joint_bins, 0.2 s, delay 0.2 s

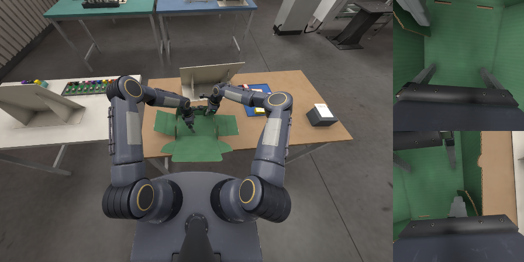R joints 16 75 42 66 -55 59 -58, 597 -75 44, -1 26 -97, 100 2 0, 0. L joints 0 68 15 82 -33 36 -55, 528 20 17, 0 -26 -97, -100 -1 0, 110. Torso joints 579. Base. Head 0 60. Camera 39 0 776, 50 0 -87, 0 -100 0

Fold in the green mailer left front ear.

128 128 128 128 128 128 128 1 128 128 128 128 128 128 128 255 128 128 128 128 128 128
